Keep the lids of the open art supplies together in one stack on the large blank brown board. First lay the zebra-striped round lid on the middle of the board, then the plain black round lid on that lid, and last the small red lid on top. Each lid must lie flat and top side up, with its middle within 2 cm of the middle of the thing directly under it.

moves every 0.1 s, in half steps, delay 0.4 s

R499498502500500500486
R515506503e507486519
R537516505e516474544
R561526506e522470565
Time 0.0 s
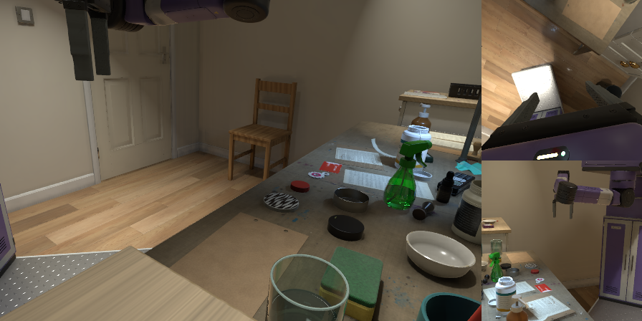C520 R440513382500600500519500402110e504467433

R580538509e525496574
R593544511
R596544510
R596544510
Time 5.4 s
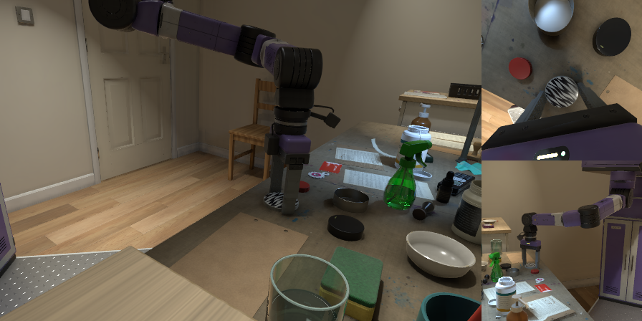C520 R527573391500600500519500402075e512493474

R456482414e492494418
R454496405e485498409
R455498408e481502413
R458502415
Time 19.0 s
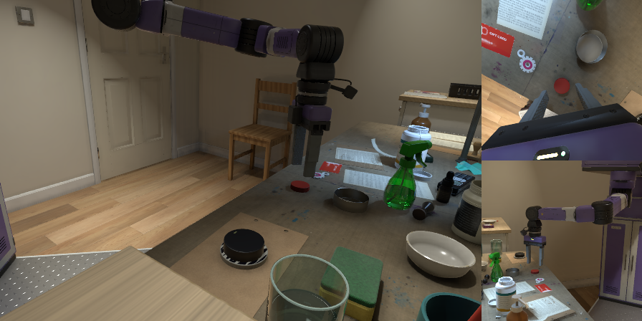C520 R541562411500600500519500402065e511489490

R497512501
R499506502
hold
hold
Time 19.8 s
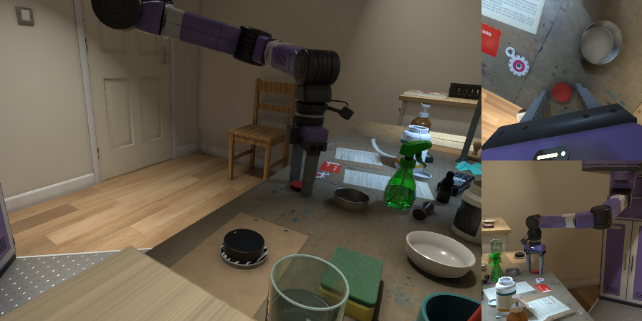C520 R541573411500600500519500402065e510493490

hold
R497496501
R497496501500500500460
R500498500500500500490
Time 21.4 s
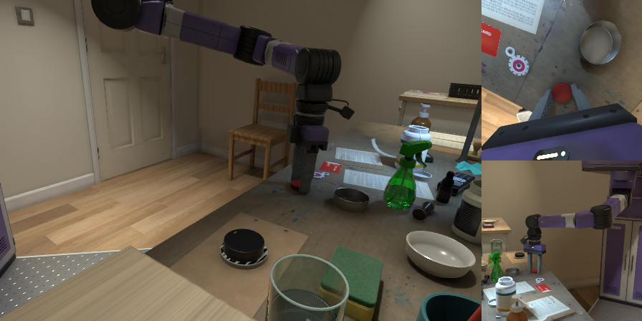C520 R541569411500600500519500402043e511490490

R449492407e504502421
R447496406e499506421
R446498407
R448498408499500497500
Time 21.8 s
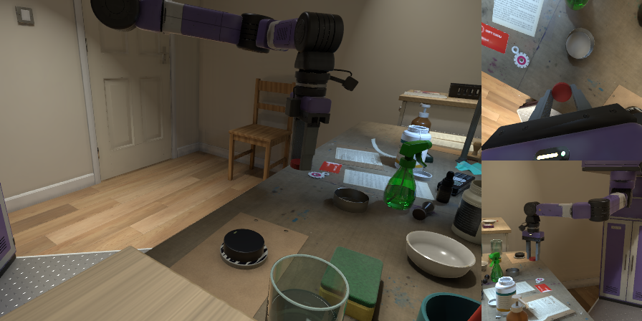C520 R536556401500600500519500402043e513485480

R448498408
R448498411
R454498417
R458498425
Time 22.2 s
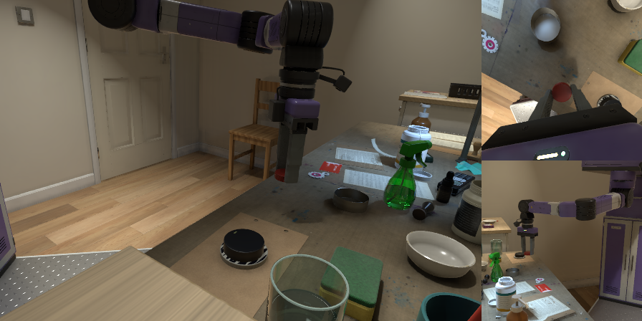C520 R524556380500600500519500402043e512485461

R462504437
R469508449
R477512459
R484512470
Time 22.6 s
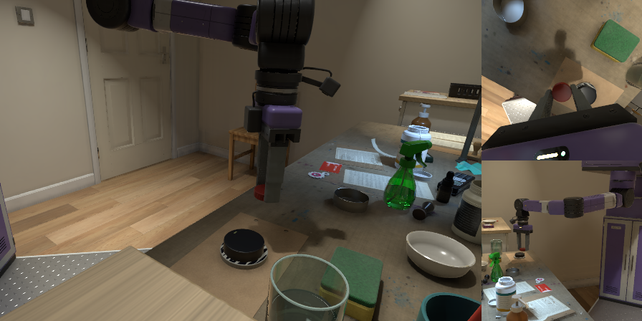C520 R514556360500600501519500402043e507485443

R488510482
R492506490
hold
hold
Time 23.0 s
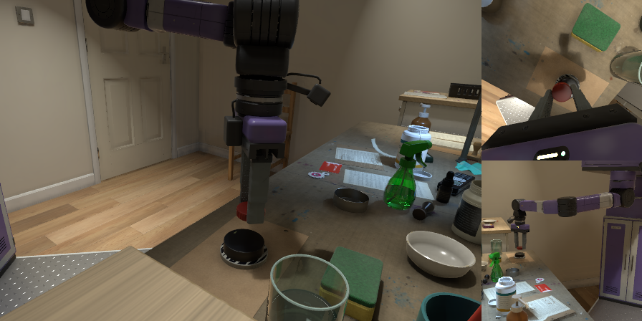C520 R508558349500600500519500402043e503486433

R499498502
hold
hold
hold
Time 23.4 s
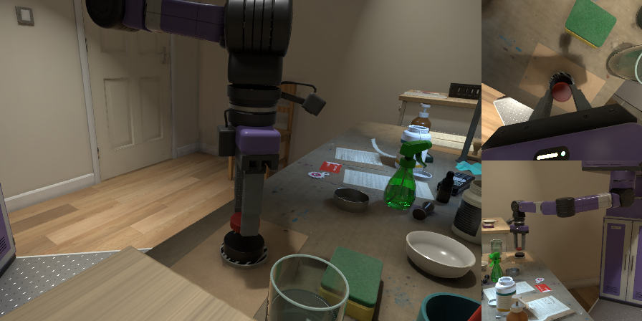C520 R506560347501600500519500402043e503486432

hold
hold
hold
R499508502
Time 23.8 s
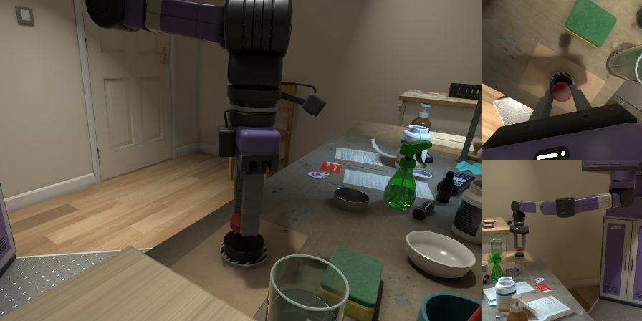C520 R506560347501600500519500402043e503487432

R499520502
R500522500
R500516500
R499510502
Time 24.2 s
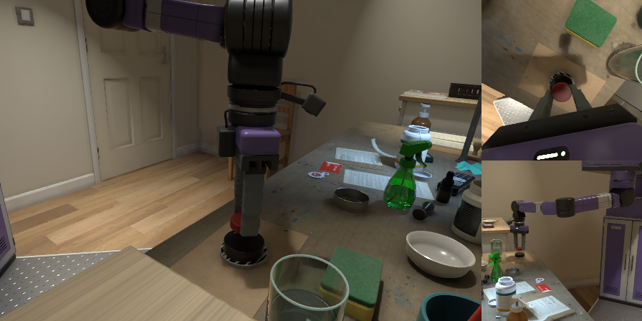C520 R506560347501600500519500402043e503487432

R499506502
R499502502
hold
hold
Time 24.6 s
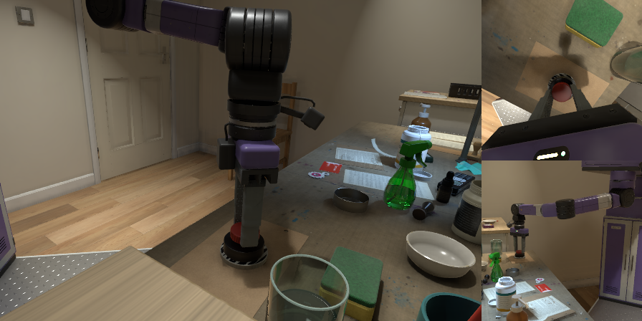C520 R507565347501600500519500402043e502489432

R500498500500500500518
hold
R497498501
hold
R499492502
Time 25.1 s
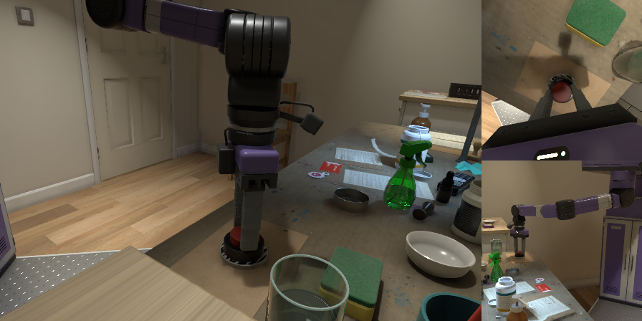C520 R507566347501600500519500402043e502490432

R499472502
R499448502
R500432500
R500424500
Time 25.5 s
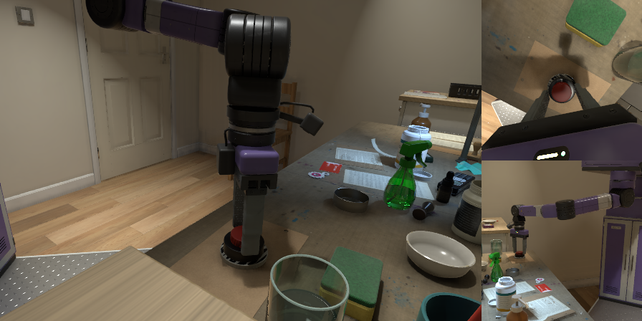C520 R507566347500600500519500402061e502490432

R499430502
R499440502e502476501
R499452502
R499462502
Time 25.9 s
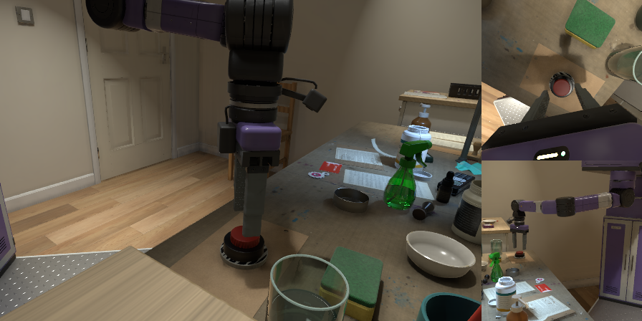C520 R507555347501600500519500402061e503482432

R499474502
R500482500
hold
hold
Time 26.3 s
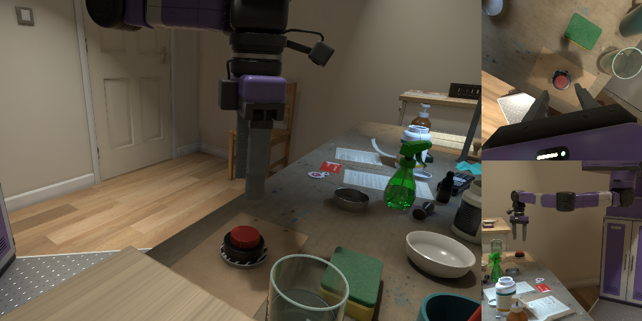C520 R507543347500600500519500402061e504477432

hold
hold
hold
R499496502
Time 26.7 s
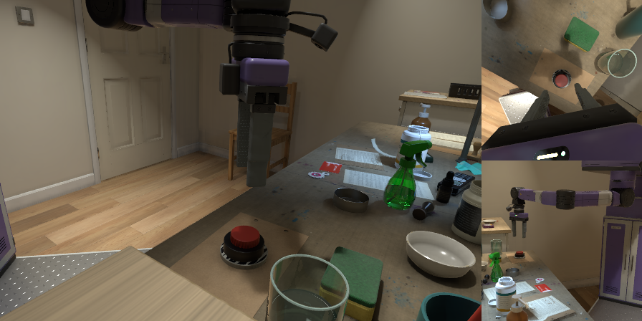C520 R507540347501600500519500402061e504476432

hold
hold
hold
hold
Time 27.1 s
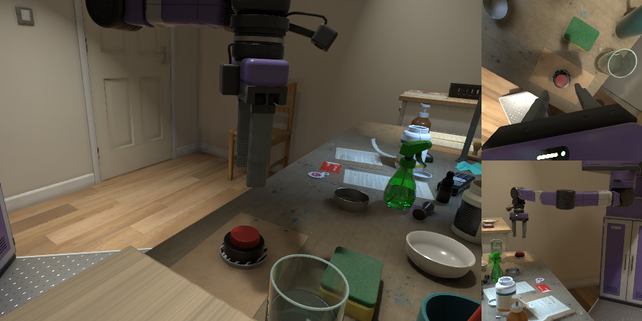C520 R507540347500600500519500402061e504476432

hold
hold
hold
hold
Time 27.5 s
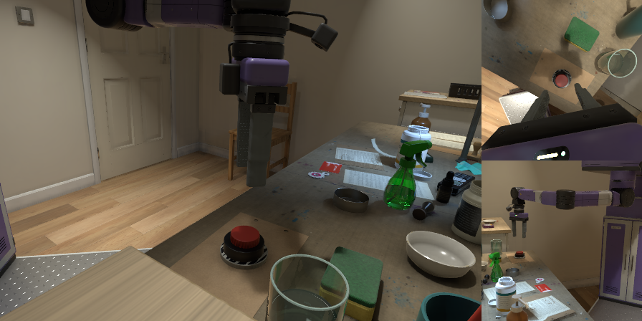C520 R507540347500600500519500402061e504476432

hold
hold
hold
hold
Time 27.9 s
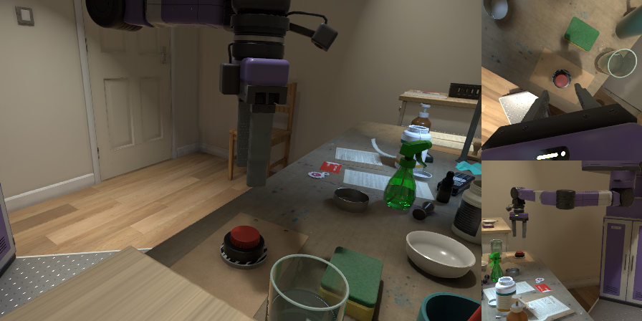C520 R507540347500600500519500402061e504476432

done
